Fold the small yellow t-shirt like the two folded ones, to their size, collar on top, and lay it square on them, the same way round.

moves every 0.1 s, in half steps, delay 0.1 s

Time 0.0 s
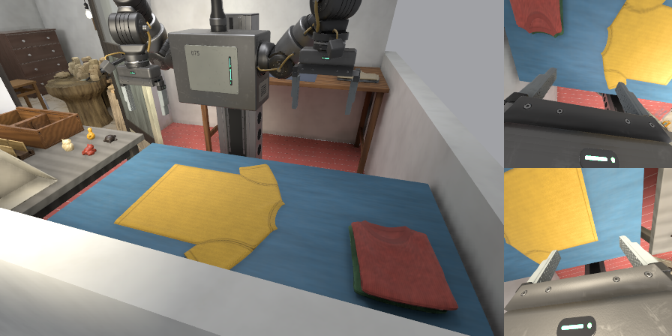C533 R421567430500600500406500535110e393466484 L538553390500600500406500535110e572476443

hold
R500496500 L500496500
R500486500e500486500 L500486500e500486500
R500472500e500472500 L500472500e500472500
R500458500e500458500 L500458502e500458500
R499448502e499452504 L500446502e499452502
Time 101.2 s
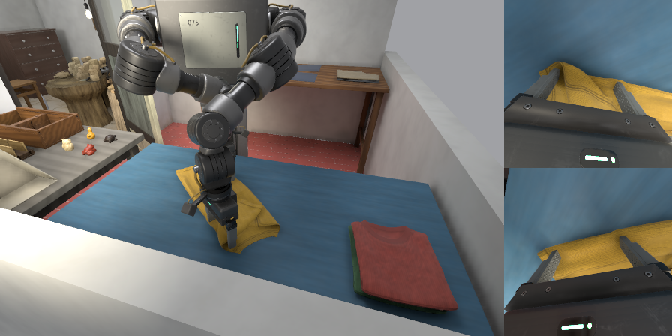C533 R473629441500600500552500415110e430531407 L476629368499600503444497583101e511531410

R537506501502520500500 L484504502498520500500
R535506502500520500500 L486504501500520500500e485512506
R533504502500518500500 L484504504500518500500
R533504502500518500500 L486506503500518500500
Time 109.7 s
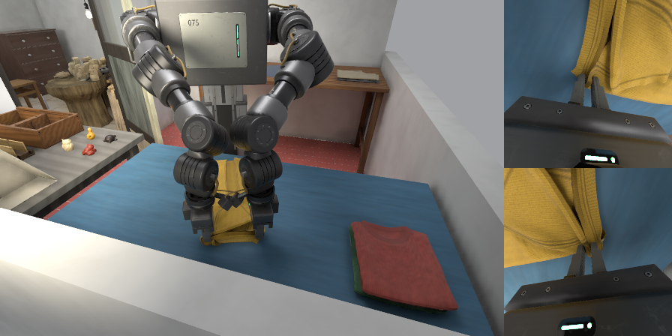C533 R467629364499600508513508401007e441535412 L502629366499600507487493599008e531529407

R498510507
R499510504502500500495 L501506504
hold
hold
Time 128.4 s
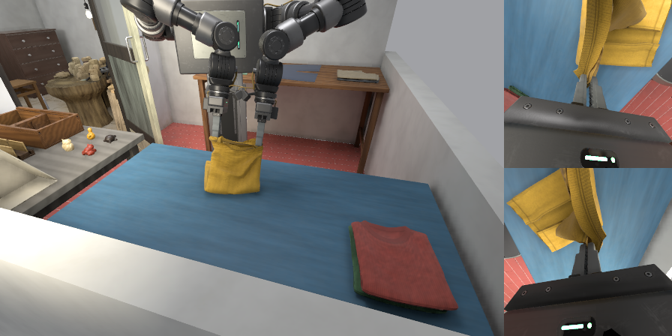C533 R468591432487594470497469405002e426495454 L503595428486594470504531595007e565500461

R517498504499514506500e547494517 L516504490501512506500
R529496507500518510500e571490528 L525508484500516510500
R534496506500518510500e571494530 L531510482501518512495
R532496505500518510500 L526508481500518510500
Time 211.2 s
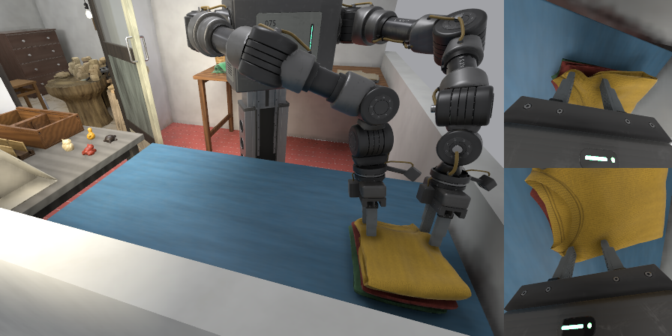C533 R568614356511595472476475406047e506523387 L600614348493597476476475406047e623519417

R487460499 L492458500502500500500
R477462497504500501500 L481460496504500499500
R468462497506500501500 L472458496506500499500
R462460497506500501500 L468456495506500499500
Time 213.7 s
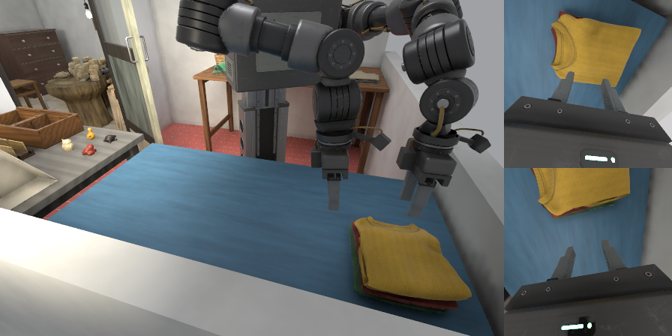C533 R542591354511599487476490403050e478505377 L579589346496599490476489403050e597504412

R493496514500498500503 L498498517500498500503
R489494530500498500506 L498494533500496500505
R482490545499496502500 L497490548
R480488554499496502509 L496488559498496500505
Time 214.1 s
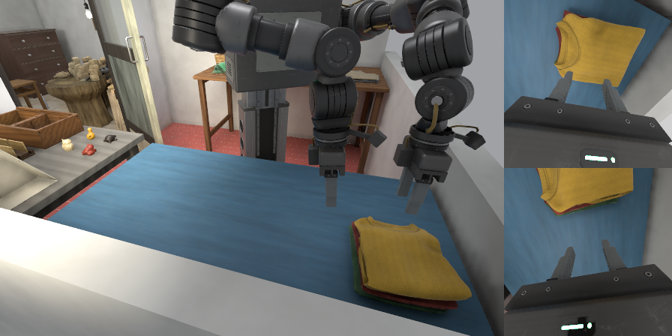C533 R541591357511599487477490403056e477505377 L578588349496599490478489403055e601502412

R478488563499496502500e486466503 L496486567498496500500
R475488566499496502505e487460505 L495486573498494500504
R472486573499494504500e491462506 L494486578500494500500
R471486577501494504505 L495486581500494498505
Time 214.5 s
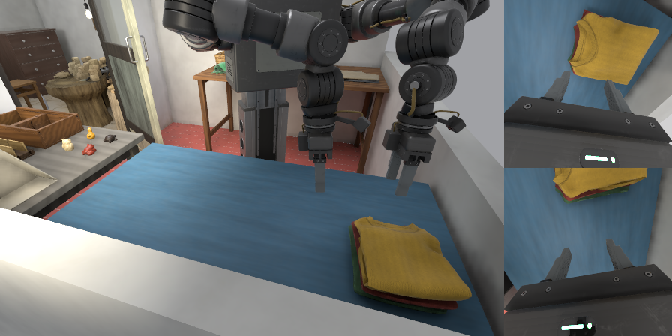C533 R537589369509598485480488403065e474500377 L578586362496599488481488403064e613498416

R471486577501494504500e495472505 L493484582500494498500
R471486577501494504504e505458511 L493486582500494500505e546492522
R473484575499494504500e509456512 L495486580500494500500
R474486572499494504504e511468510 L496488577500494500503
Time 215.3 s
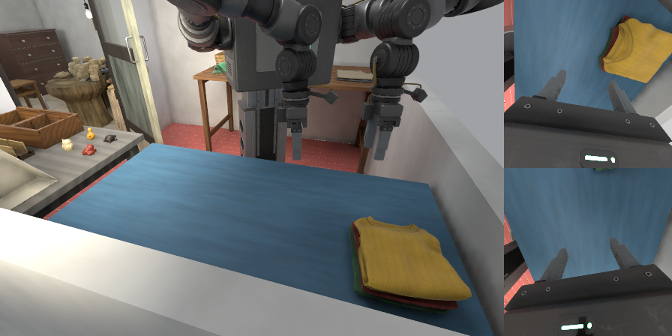C533 R527584396506599485488486402078e475489380 L576581390498599486488486402077e628492424

R492494527 L499496529500498500500
R497498511500500502503 L499498513500500500503
hold
hold
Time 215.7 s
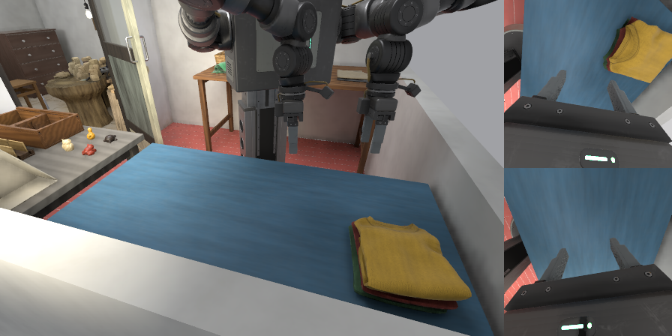C533 R525582400505599485489486402078e476487381 L575580395498599486489486402079e629490425

hold
L500500502
R500500502
hold
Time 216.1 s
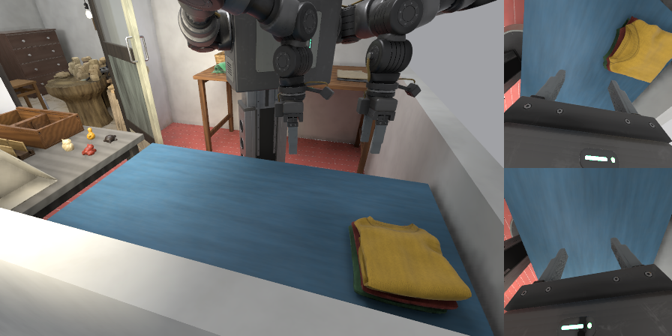C533 R525583400505599485489486402081e477487381 L575580395498599486489486402080e629490425

hold
hold
hold
hold
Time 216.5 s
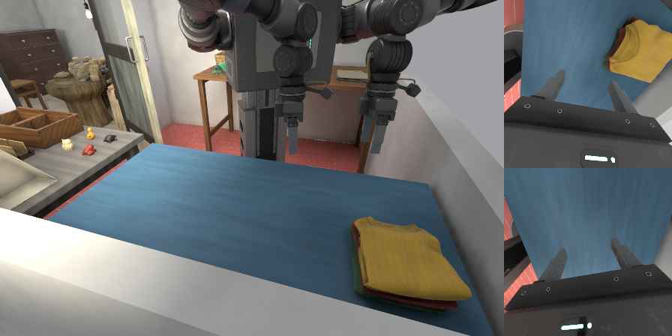C533 R525583400505599485489486402081e477487381 L575580395498599486489486402080e629490425

L500500500
hold
hold
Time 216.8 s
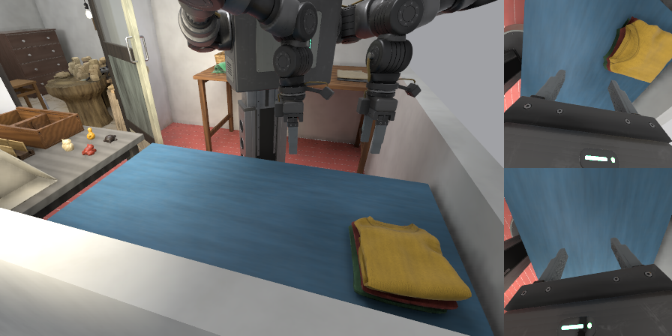C533 R525583400505599485489486402081e477487381 L575580395498599486489486402080e629490425

hold
R500500500
done
